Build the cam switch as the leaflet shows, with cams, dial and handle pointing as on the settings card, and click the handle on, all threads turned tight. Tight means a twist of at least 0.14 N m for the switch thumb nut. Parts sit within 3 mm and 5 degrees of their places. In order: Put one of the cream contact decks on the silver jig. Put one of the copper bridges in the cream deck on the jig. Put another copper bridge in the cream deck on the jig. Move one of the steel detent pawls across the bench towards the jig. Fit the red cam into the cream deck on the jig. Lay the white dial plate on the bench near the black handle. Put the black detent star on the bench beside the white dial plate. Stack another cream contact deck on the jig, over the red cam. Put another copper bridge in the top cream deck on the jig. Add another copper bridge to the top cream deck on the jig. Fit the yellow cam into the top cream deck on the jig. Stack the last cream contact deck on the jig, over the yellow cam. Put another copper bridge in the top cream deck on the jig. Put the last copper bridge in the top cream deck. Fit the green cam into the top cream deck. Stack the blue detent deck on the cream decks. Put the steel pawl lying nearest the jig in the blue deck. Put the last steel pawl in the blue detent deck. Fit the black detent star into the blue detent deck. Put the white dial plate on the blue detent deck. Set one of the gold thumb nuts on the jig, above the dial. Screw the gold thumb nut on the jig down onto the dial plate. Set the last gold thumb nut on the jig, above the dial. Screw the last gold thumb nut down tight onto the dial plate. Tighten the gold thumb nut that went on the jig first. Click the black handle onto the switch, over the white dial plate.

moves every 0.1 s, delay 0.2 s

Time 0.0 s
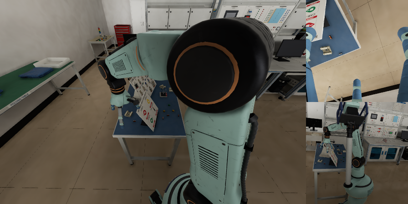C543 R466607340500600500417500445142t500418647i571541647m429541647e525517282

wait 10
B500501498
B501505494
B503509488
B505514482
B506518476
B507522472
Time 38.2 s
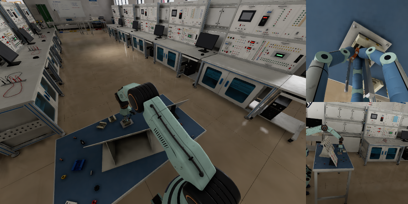C543 R450679386500600500416500445007t500487647i508506645m492506645e494569327

Rt500498499i502501499m498501499
hold
hold
Rt500497500i503501500m497501500
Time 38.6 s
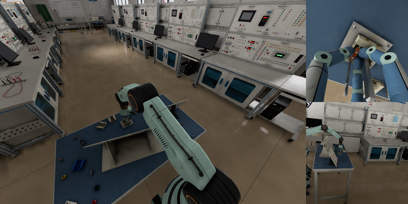C543 R450680386500600500416500445010t500485647i510507645m491507645e494569327

Ri503501501m497501501
Rt500498500i504501501m496501501
R500498500i503501501m497501501
R500497500t500499500i504502501m496501501
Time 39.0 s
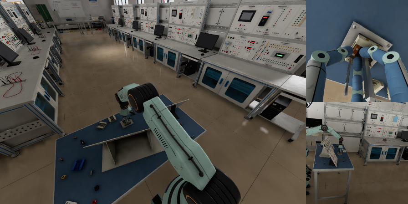C543 R450680386500600500416500445016t500482647i512508645m488508645e494569327

R500494500
R500492500
R500494500
hold
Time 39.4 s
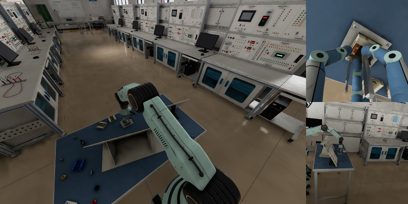C543 R450678386500600500416500445021t500481647i516509646m485509646e494568327

hold
hold
R500485500
R501470500
R501461499
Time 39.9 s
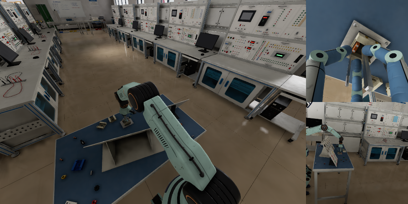C543 R450674386500600500416500445021t500481647i516510646m484509646e495566326

R501456498t500498500i502501500m498501500
R506452494
R515451487
R529461476
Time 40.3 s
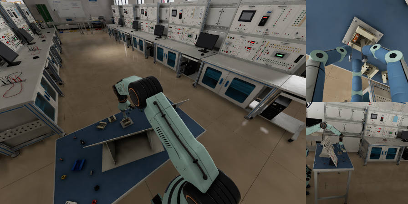C543 R450658385500600501416500445023t500480647i517510646m484510646e499555321

R541475467
R549487464
R553495466499501499500
R556500470
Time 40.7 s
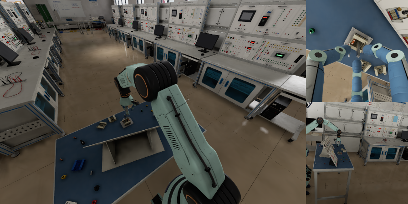C543 R467643372499600501416500445026t500479647i518511646m482510646e510536310

R559501474
R561501479
R561500484
R563500491
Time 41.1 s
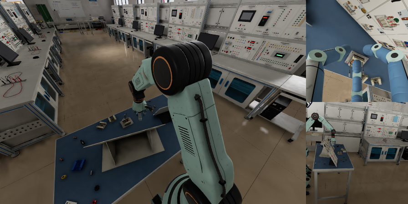C543 R492643361499600501416500446026t500479647i518511646m482510646e523524300

R564501497
R563502504
R564503510
R562506516
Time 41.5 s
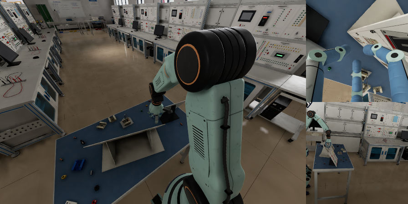C543 R519643358499600500416499446026t500479647i518511646m482510646e533520296

R560511521
R557517526
R553523528
R548533528500501499500
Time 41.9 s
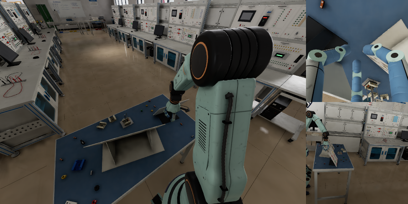C543 R545647367499600500416499446026t500479647i518511646m482510646e541524304

R540541526
R531550522
R521553516
R511547509
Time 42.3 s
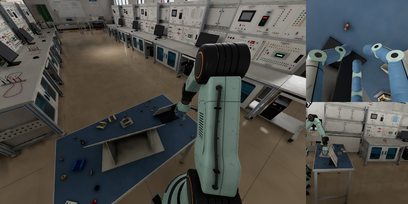C543 R562664377499600499415499447026t500479647i518511646m482510646e549536321

R504534504
R501519501
R500507500
hold
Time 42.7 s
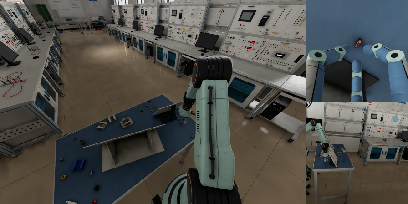C543 R566679379500600499415499447026t500479647i518511646m482510646e552545330

R500500500
R500501500
R498506497
R497511495500501500500
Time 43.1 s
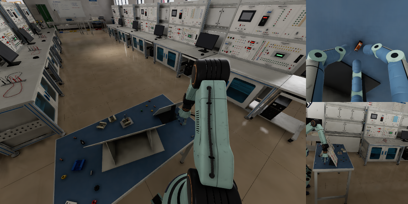C543 R566679379500600500415500447026t500479647i518511646m482510646e552546330

R498514496
R499515499
R500512500
R500506500
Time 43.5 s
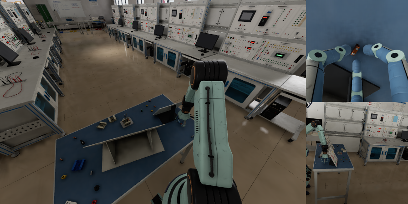C543 R565685378500600500415500447026t500479647i518511646m482510646e552549333

R500502500
hold
R500501500t500505500i496497500m504498500
hold
Rt500505500
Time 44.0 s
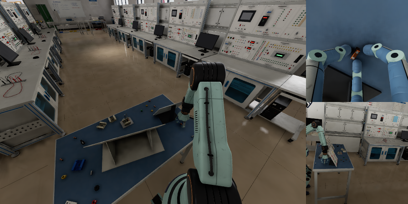C543 R565686378500600500415500447025t500479647i518511646m482510646e552550334

Rt500505500i496498500m504498500
Rt500505500i496498500m504498500
Rt500505500i496498500m504498500
Rt500500499i498499500m504497500
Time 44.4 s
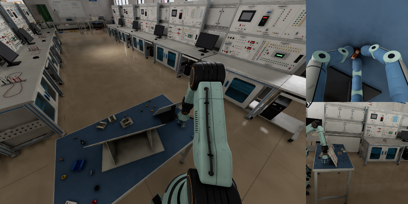C543 R565686378500600500415500447014t500486647i514508646m487508646e552550334

Rt500503498i496498498m503497498
Ri496497498
Rt500506498i496497498
Rt500505498
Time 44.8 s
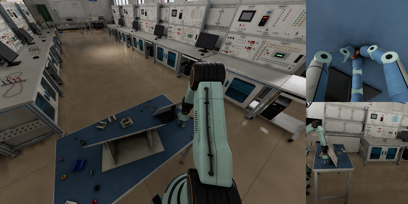C543 R565686378500600500415500447010t500486646i511507646m490506646e552550334

Rt500504499i499497499
hold
R499492500500501500500
R499477500500503500500
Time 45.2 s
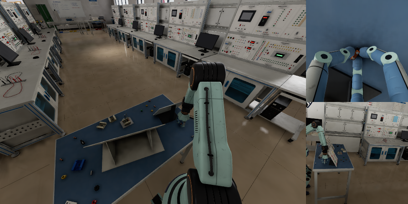C543 R565686378500600500415500447009t500487646i510507646m490507646e552550334

R497461497500509500500
R492448493500518500500i497498498m502498499
R483444487500525500500
R474445482499529500500
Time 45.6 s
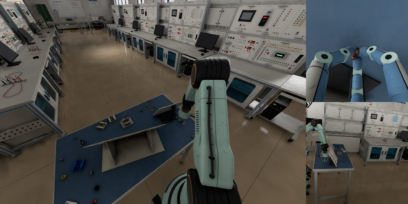C543 R564674377500600500410500456009t500487647i510507646m490507646e550539324

R465454477499532501500
R457463474500534501500
R450471474499536501500
R445478474499538501500
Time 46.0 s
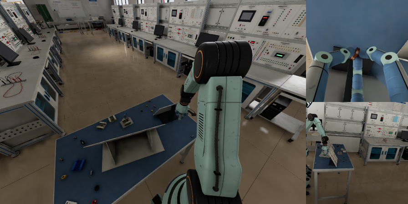C543 R548650367500600501400500507008t500487647i509507645m491507646e542525306

R442485477499540501500
R439490481499541501500
R437494486499541501500
R435497491499542501500
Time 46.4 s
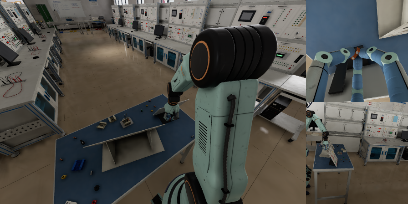C543 R527643358501600501417500555008t500487647i509507645m491507646e534520295

R436500497499542501500
R434501503500542502500
R435501509500541502500
R436500514500541501500
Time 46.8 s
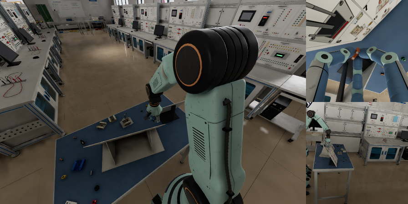C543 R499642355501600500466500594008t500487647i509507645m491507646e525522296

R437500520500540501500
R440501525500538501500
R441502530500537501500
R443505533501534501500
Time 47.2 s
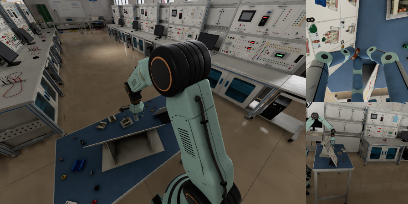C543 R469642364501600500532500595008t500487647i509507645m491507646e512531305

R449514533501531501500
R455526532501529502500
R467534525501523501500
R483534514501516501500
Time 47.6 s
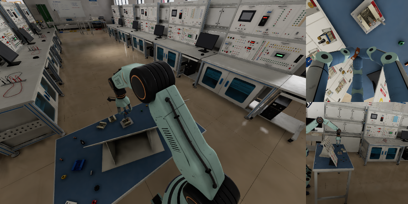C543 R449646376501600499569500573008t500487647i509507645m491507646e498550317

R493524506501509501500
R498512502
hold
hold
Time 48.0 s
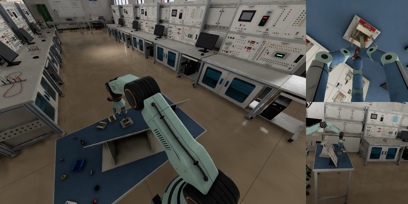C543 R442658382501600500582500557008t500487647i509507645m491507646e494559321

hold
R501502499500501501500
R501506499500502501500
R500514500
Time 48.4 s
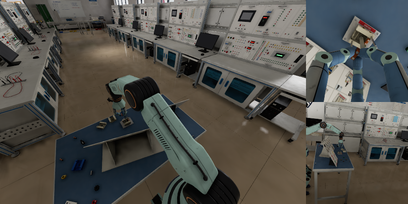C543 R442658382500600500582500557008t500487647i509507645m491507646e494559321

R500524500
R500531500
R500534500
R500532500
